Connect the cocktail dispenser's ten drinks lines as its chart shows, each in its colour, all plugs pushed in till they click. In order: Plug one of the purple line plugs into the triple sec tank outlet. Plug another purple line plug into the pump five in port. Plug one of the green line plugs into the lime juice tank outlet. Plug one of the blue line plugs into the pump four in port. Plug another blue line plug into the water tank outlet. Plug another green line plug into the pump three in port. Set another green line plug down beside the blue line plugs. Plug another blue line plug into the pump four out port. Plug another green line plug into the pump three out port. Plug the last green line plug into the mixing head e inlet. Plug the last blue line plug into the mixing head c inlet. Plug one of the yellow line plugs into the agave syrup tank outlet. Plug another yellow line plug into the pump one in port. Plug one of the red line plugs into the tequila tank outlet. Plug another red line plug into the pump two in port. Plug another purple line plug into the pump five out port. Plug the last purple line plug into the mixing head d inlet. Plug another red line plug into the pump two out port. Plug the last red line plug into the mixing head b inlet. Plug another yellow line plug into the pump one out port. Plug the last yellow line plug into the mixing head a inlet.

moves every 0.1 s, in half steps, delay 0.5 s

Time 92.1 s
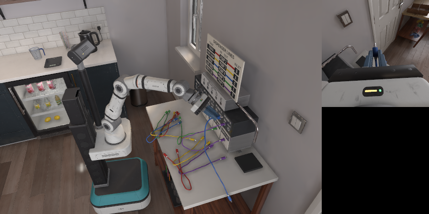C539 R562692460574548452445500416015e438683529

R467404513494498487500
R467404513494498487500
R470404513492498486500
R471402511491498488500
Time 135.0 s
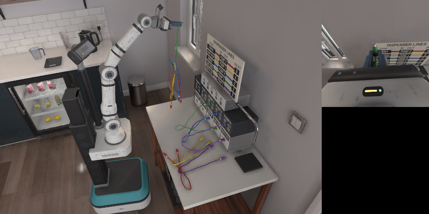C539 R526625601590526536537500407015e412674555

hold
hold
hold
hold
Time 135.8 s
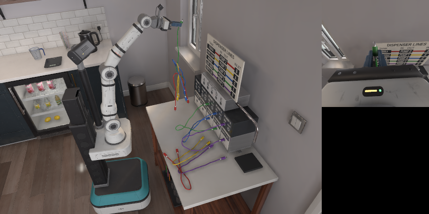C539 R526625601590526536537500407015e412674555

hold
hold
hold
hold
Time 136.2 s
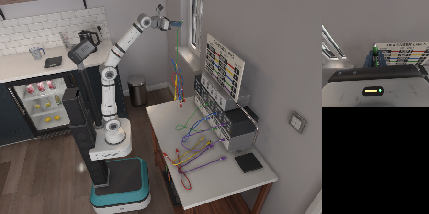C539 R526625601590526536537500407015e412674555

hold
hold
hold
hold
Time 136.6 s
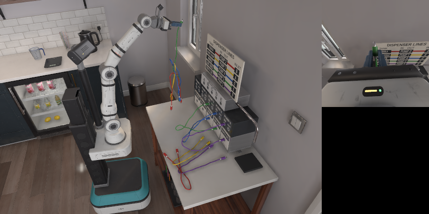C539 R526625601590526536537500407015e412674555

hold
hold
hold
hold
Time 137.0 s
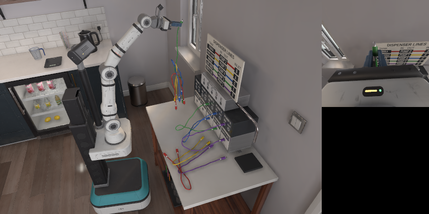C539 R526625601590526536537500407015e412674555

hold
hold
hold
hold
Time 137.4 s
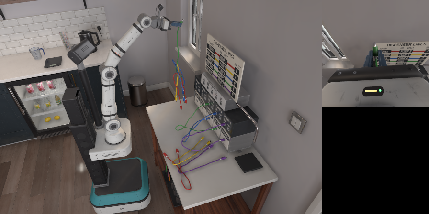C539 R526625601590526536537500407015e412674555

hold
hold
hold
hold
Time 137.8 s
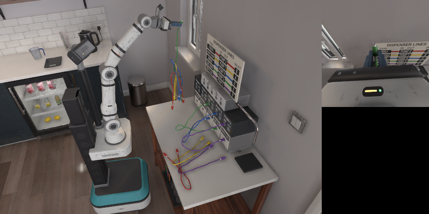C539 R526625601590526536537500407015e412674555

hold
hold
hold
hold
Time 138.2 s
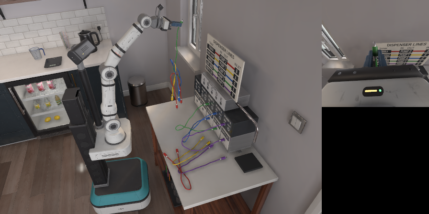C539 R526625601590526536537500407015e412674555

hold
hold
hold
hold
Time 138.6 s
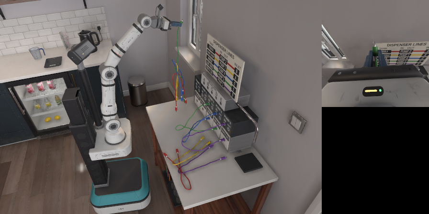C539 R526625601590526536537500407015e412674555

hold
hold
hold
hold
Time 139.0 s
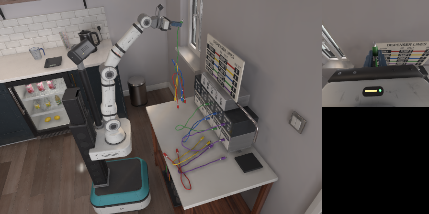C539 R526625601590526536537500407015e412674555

hold
hold
hold
hold
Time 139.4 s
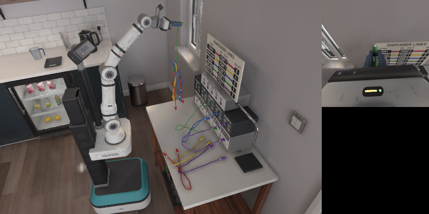C539 R526625601590526536537500407015e412674555

hold
hold
hold
R505550496
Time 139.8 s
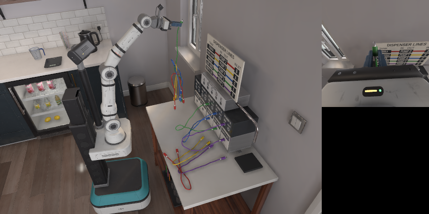C539 R526625601590526536537500407015e412674555

R510604494500502500500
R510636490
R509636492500502500500
R514612492
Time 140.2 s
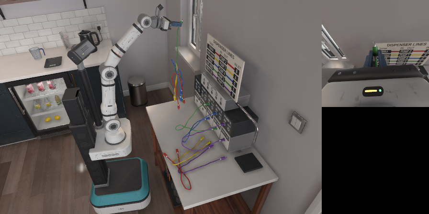C539 R526625601590526536537500407015e412674555

R514522492499504502500
R514424492
R516372493502504501500
R517366491
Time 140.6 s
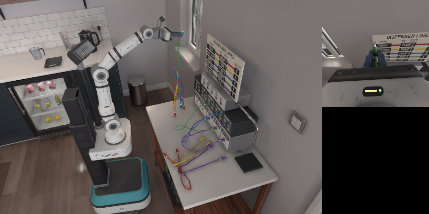C539 R528644600590525535536500407015e401673550

R511438493501502498500
R505538496
R498610499501500494500
R494618499
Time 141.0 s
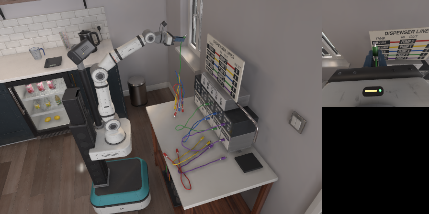C539 R531644598591526533535500406015e399673549

R498546499
R500456500
R500394500
R502384501
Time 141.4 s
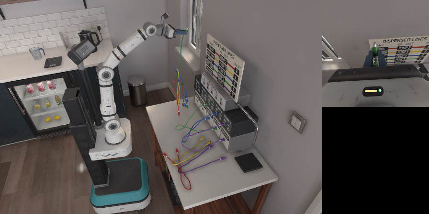C539 R533639597591525533534500406015e408674552

R502384501
R500420500502500497500
R500492500503500490500
R498554499505500487500
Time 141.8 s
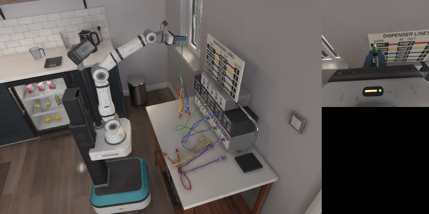C539 R533643597591524533534500406015e401673550

R494582499505500487500
R498586499504500489500
R500580500503500490500
R498516499
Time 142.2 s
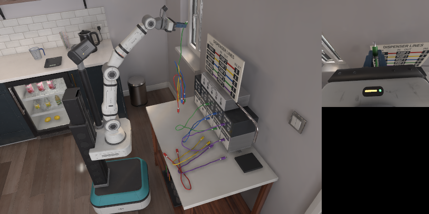C539 R534625597591524533534500406015e416675555

R498442499501500498500
R500392500
R502384501
R500382500
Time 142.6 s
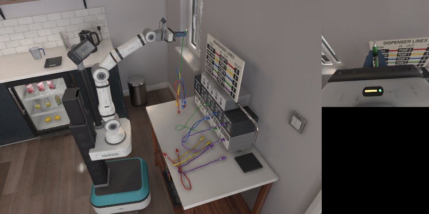C539 R533641597593514533534500406015e401673550

R491420495
R472492489
R453552482
R440580479
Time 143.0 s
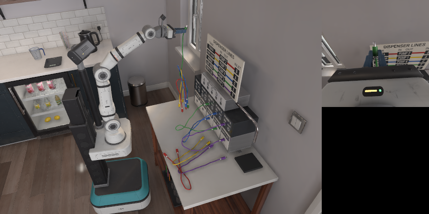C539 R533630597593513534534500406015e403673551

R446588481
R452582484
R466518487500500500500
R485448494
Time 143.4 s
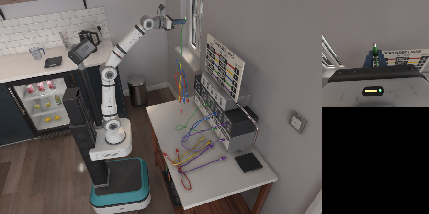C539 R530621596593512534534500406015e412674554

R503404499
R503396502
R500392500
R500396500
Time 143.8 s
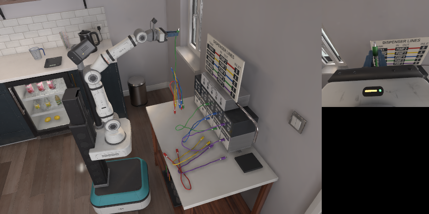C539 R520637592593512534534500406015e389674546

R503430499
R500468500
hold
hold
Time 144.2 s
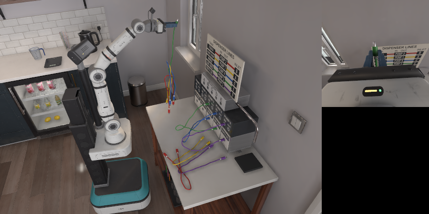C539 R519619592593512534534500406015e397673548

hold
hold
hold
hold
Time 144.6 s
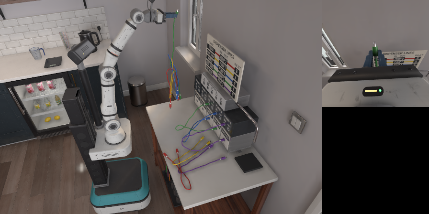C539 R519607592593512534534500406015e411674554

hold
hold
hold
hold
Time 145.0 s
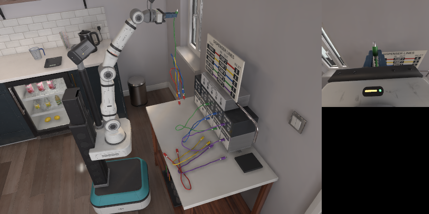C539 R519607592593512534534500406015e411674553

hold
hold
hold
hold
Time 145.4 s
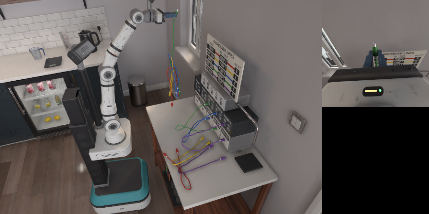C539 R519607592593512534534500406015e411674553

hold
hold
hold
hold
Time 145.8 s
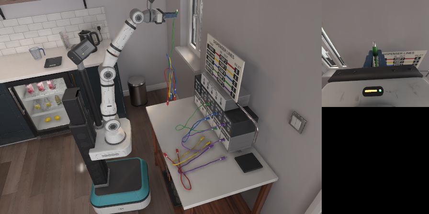C539 R519607592593512534534500406015e411674553

hold
hold
hold
hold
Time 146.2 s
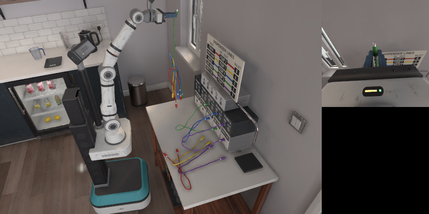C539 R519607592593512534534500406015e411674553

hold
hold
hold
hold
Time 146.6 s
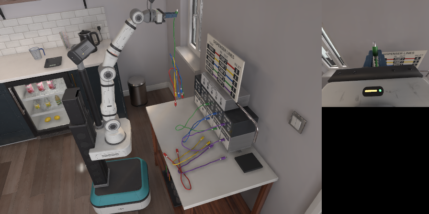C539 R519607592593512534534500406015e411674553

hold
hold
hold
hold
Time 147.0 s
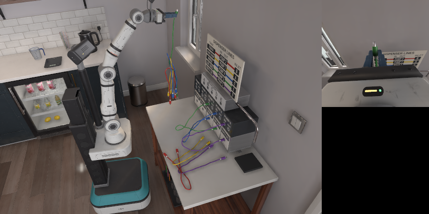C539 R519607592593512534534500406015e411674553

hold
hold
hold
hold
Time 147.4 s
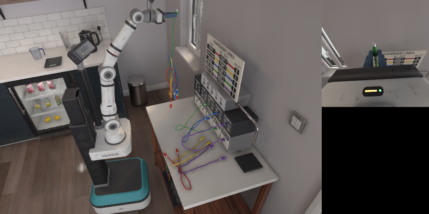C539 R519607592593512534534500406015e411674553

hold
hold
hold
hold
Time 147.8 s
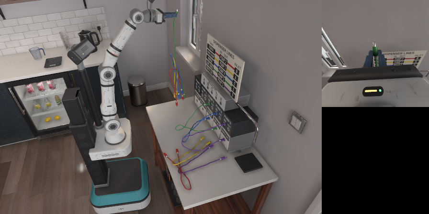C539 R519607592593512534534500406015e411674553

hold
hold
hold
hold
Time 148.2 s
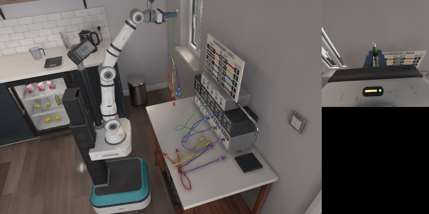C539 R519607592593512534534500406015e411674553

hold
hold
R500506500
R506540501
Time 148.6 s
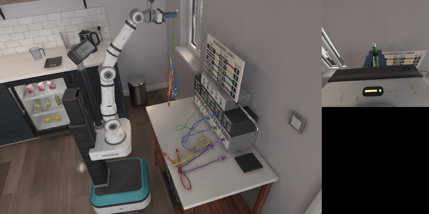C539 R519607592593512534534500406015e411674553

R511580504
R513606505
R515624506
R521658508
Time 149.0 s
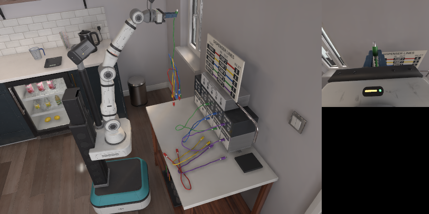C539 R519607592593512534534500406015e411674553

R526688510
R528704511
R530706512
R528706511
